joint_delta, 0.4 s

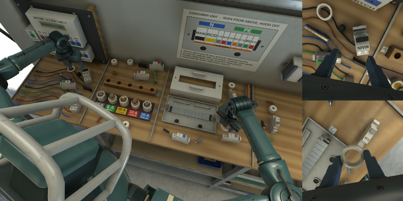R joints 94 57 -98 93 -95 82 -116, 513 -332 138, 12 -6 -99, -46 -89 0, 44. L joints 96 69 -102 83 90 -78 34, 499 467 133, 11 3 -99, 33 -94 1, 57. Torso joints 383. Base. Camera 58 -196 943, 45 23 -86, 44 -90 -1

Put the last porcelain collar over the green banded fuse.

R498362507544499510614490 L455450500253518565434500 T499 B500500500
